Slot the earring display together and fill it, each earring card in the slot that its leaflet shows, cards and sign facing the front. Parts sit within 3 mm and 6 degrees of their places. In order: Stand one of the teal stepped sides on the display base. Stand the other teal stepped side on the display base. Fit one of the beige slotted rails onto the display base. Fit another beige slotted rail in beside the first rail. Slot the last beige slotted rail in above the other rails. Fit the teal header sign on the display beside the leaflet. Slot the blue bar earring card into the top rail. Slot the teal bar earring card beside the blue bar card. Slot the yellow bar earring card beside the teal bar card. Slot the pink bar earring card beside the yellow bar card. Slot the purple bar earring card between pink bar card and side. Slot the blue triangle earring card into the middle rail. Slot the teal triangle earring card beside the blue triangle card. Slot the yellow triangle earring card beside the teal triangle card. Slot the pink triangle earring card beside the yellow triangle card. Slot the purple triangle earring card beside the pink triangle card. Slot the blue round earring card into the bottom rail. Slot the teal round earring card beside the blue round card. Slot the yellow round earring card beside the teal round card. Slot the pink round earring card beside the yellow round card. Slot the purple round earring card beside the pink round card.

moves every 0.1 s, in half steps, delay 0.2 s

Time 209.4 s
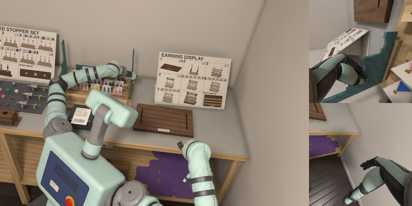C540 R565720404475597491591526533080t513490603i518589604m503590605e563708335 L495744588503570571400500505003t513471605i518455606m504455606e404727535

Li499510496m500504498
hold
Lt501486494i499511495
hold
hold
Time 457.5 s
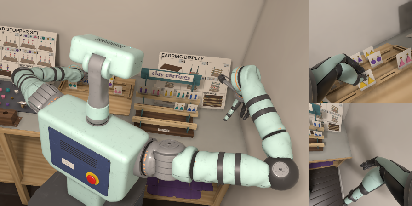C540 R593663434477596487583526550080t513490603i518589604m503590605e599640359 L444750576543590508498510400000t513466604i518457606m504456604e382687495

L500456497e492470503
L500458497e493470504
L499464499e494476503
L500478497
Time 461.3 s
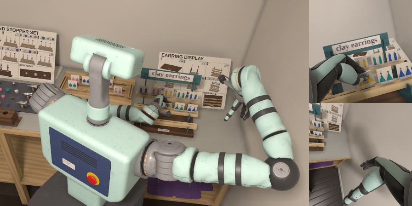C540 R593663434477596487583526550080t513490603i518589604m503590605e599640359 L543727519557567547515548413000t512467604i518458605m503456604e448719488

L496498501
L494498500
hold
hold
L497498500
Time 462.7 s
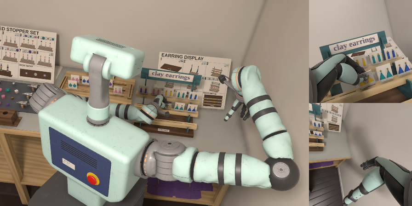C540 R593663434477596487583526550080t513490603i518589604m503590605e599640359 L543729520557569545509549413000t513467604i518458605m503456604e446717490

L497498508492500500500m501505497
L499494516476500501500
L497490520465500501500e504486513
L497490520462500501500e506484514
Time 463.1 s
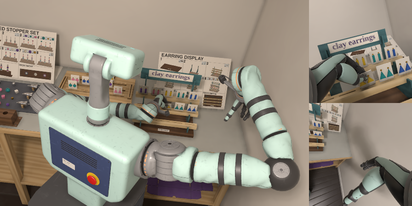C540 R593663434477596487583526550080t513490603i518589604m503590605e599640359 L543730522556573539508541409000t513467604i518458605m504456604e446717491

L494494520463500503500e506486511
L494496520467500504500e507486510
L497496514475500508500
L501498507486498514500
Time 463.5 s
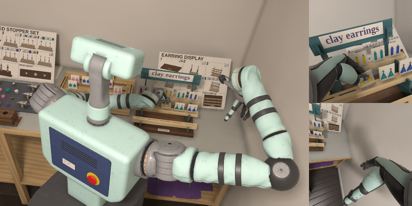C540 R593663434477596487583526550080t513490603i518589604m503590605e599640359 L542729526554583515508513401000t513467604i518458605m504456604e447714494

L508500503493494518500
L511502500496486518500
L508504500497482514500
L503504500500488508500
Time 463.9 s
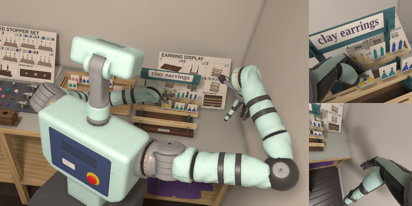C540 R593663434477596487583526550080t513490603i518589604m503590605e599640359 L544730527544589512512508401000t513467604i518458605m504456604e455711492

L500502500
L497500500501498499500
hold
hold
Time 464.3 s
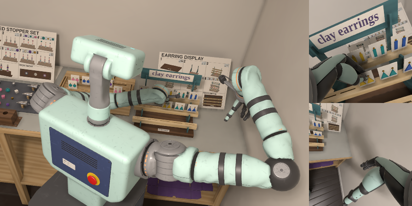C540 R593663434477596487583526550080t513490603i518589604m503590605e599640359 L545731527540591515517508402000t513467604i518458605m504455604e458711490

hold
Lt501495498i499503499m500502499
Lt500501500i500501500m500501500
Li500499500m500499500
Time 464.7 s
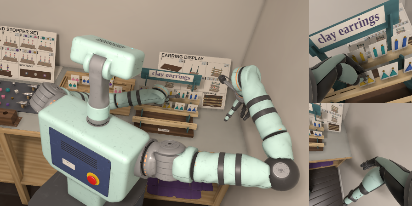C540 R593663434477596487583526550080t513490603i518589604m503590605e599640359 L545731527540591515517508402000t512467604i518458605m504455604e458711490

Lt500501500i500498500m500498500
Lt500502500i500497500m500497500
Lt500502500i501493501m500497500
Lt501506499i501487499m500495500
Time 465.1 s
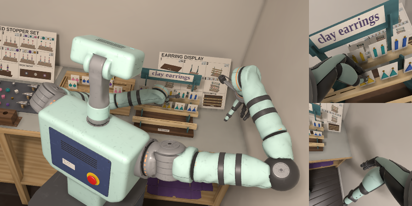C540 R593663434477596487583526550080t513490603i518589604m503590605e599640359 L545731527540591515517508402001t512470604i518458605m504453604e458711490

Lt501505500m500496501
Lt500503500i500493499
Li499498500m500498501
hold
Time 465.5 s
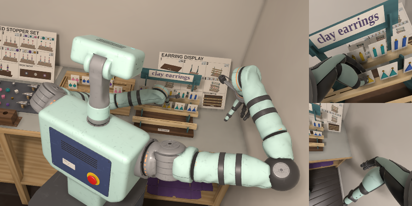C540 R593663434477596487583527550080t513490603i518589604m503590605e599640359 L545732527540591515517508402014t513474604i519447605m504449605e458711490

hold
L496484499500508500500
L496472499500518500500
L494464497499524499500
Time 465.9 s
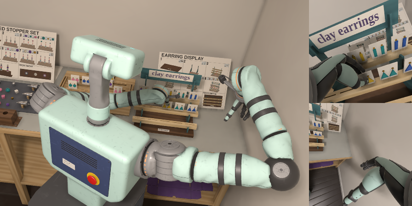C540 R593663434477596487583527550080t513490603i518589604m503590605e599640359 L545730527540591514515508401014t512474604i518447605m504447605e457711491

L489460494500526497500e470482530
L468466484500518497500
L439478473
L415490474
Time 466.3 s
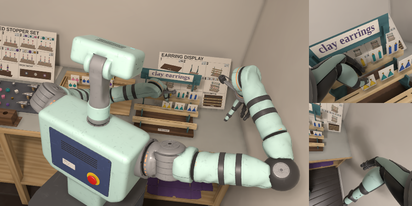C540 R593663434477596487582527550080t513490603i518589604m503590605e599640359 L542723525543590507499508400014t512474604i518447605m504447605e451709496

L401500483
L397508496e408524498
L395514508e401512500
L398518520e398504497
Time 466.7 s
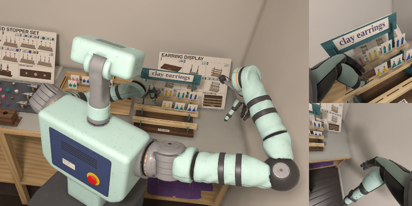C540 R593663434477596487583527550080t513490603i518589604m503590605e599640359 L522723521544590507498509400014t512474604i518447605m504447605e433716495

L401522528501500501500e395494494
L405526541e398484494
L412526551e405478493
L422528561e421474491
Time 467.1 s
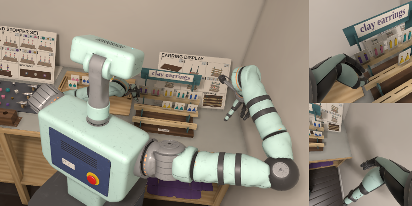C540 R593663434477596487583527550080t513490603i518589604m503590605e599640359 L498729529543590507498509400014t512474604i518447605m504447605e410715493

L431528569e436472493
L439528578e453474498
L448530583e472478503
L459528589e491482508
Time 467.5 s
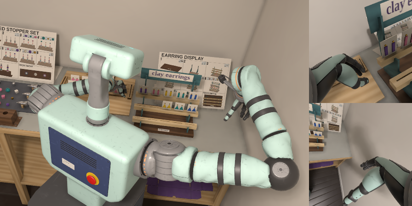C540 R593663434477596487583526550080t513490603i518589604m503590605e599640359 L485735543543590507498509400014t512474604i518447605m504447605e395709492

L470526592503498500500e507484516
L477526590
L484522583
L491516568
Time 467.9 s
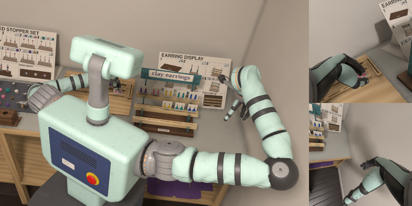C540 R593663434477596487583526550080t513490603i518589604m503590605e599640359 L477742563543590508498509400014t512474604i518447605m504447605e396706495

L496512549
L500506525
hold
hold
